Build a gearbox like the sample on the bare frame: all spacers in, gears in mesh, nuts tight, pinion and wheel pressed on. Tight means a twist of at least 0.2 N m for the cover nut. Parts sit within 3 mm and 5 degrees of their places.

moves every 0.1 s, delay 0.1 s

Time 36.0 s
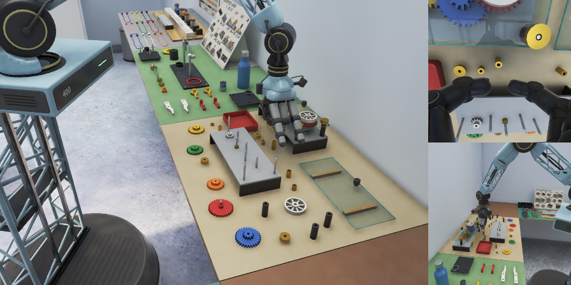C532 R547645498500600494522494403023t500476658i530622659m500522661r470623659e474489524

R501519499
R500507500501501499500
hold
hold
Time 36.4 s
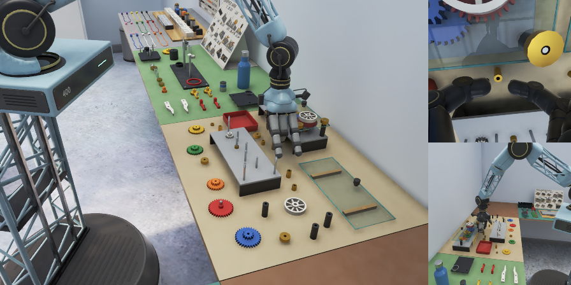C532 R548650498501600495518495402023t500476658i530622659m500522661r470623659e477492523

hold
R499507499
R499514499
R499518499
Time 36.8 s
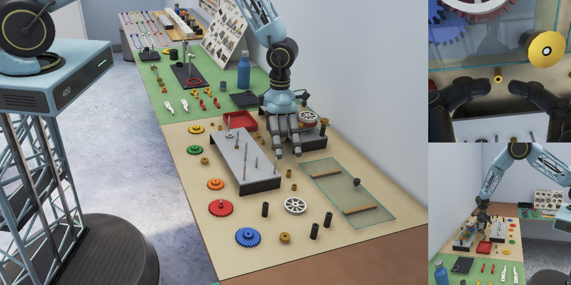C532 R548653497501600495518495402023t500476658i530622659m500522661r470623659e478494523

R499515500t500502500i500503497m500498499r500502498
R499510500t500505500m500494499
R500507500m500495500
Rt500504500i500503497m500495500
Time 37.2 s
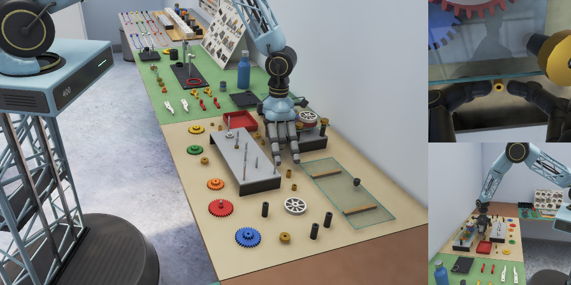C532 R548658498501600495518495402016t500479658i530622660m500518660r470622660e480497523

Rt500503500m500495500
Rt500503500m500495500
Rt500499500m500499500
Rt500501499i500502498m500497498r500502498
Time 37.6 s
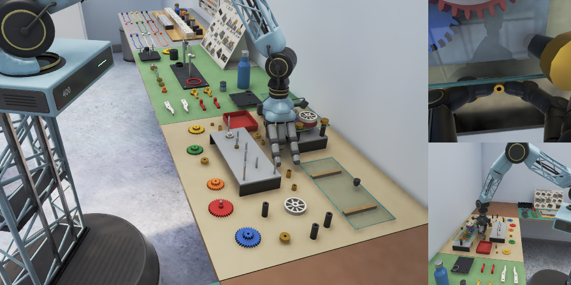C532 R548658498501600495518495402011t500481658i530621660m500515661r470622660e480497523

Rt500502497i500499501m500495496r500498502
Rt500504497i500494504m500493496r500493505
Ri500492506m500494497r500491507
Rt500504498i500492506m500493497r500492506
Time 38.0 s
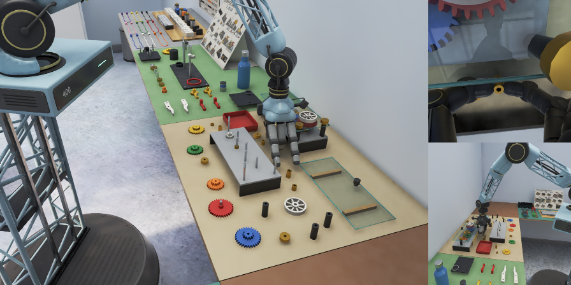C532 R548658498501600495518495402010t500481657i530615665m500514659r470613667e480497523

R500496500i500492505r500497502
R500491500t500504499i500492505r500499501
R499482498i500493504
R497474496i500492504r500501499
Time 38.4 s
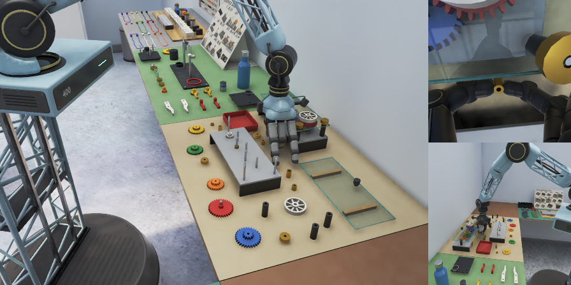C532 R548654497501600495518495402009t500481657i530606671m500514659r470608670e479495523

R496465491500501500500
R493459485i500493503r500499500
R488456474500502500500i500494503r500497502e481467491
R483456463500503500500r500495503
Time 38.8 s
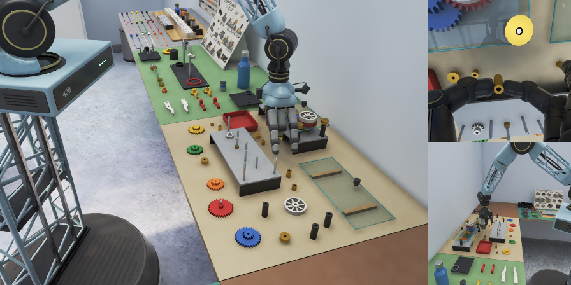C532 R545639491501600495517495401009t500481657i530598675m500514659r470607671e472482520

R478463453500503501500
R475474445500503501500
R473488441500503501500
R473502442500503501500r500498501
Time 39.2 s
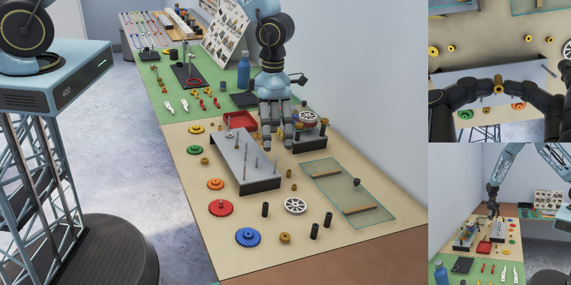C532 R535628470501600496512495401009t500481657i530595676m500514659r470603673e468470508

R478513453500503501500
R486520469
R493517485
R498509495r500498501
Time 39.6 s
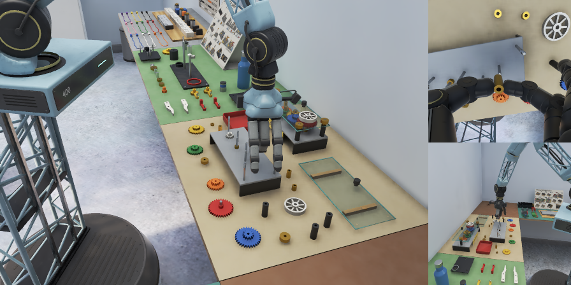C532 R529634456500600496510496401009t500481657i530595676m500514659r470601674e472471498

hold
hold
hold
hold
hold
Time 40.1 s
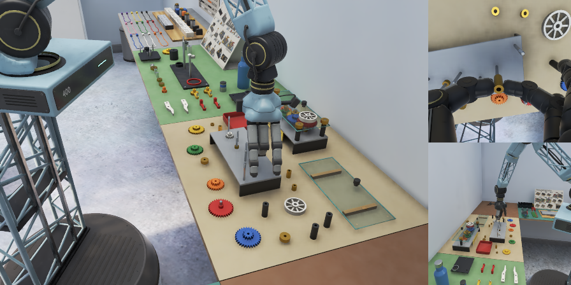C532 R529634456500600496510496401009t500481657i530595676m500514659r470600675e472472498

R499503501500500499500
R499507501
R499508500
R500508500
R500509500
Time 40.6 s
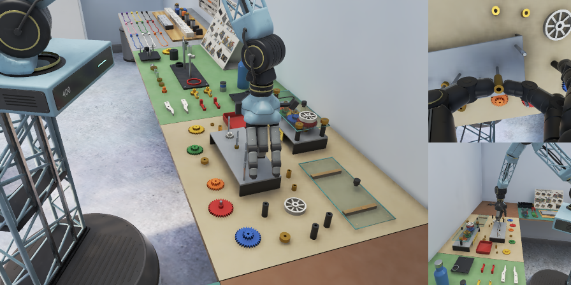C532 R529637456501600496509495401009t500481657i530595676m500514659r470600675e474473497

R500512500
R500513500
R500513500
R500513500
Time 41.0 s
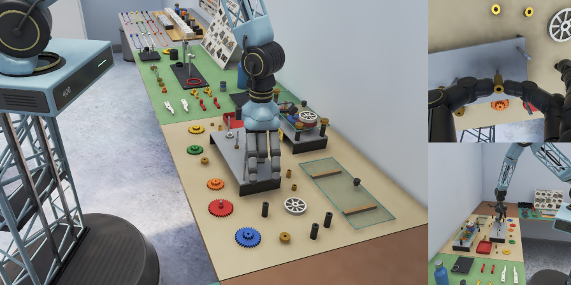C532 R529642456501600496510495401009t500481657i530595676m500514659r470600675e477476496

R500513500
R500509500
R500505500
hold
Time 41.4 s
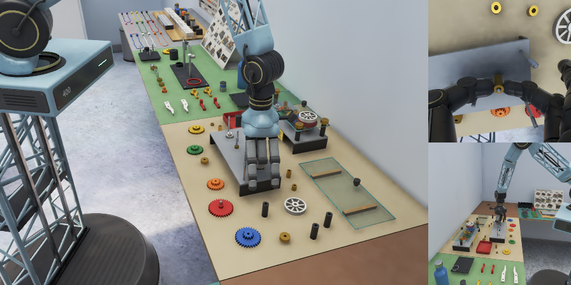C532 R529646456501600496510495401009t500481657i530595676m500514659r470600675e479479495

hold
hold
Rm500495498r500499500
R500499500t500501499m500498499
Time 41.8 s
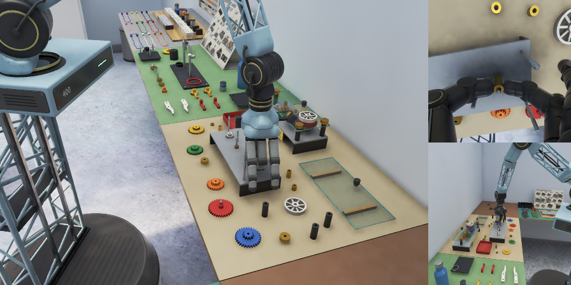C532 R529647456501600496510495401009t500481657i530595676m500514659r470600675e479479495

Rt500499500m500501500r500501500
Rr500501500
Rt500499500
Rt500499500m500501500
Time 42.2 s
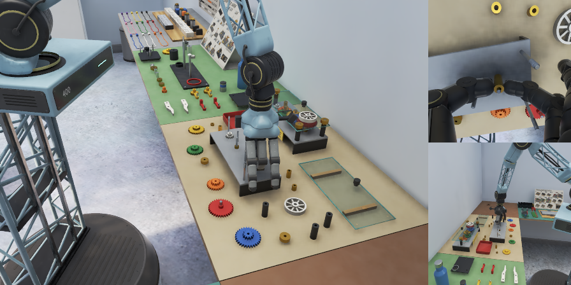C532 R529646456501600496510496401012t500480658i530595676m500515660r470600675e479479495

Rt500496500m500503500
Rt500495500m500504499
Rt500496500i500502499r500502499
Rt500499500i500515492m500503500r500512492
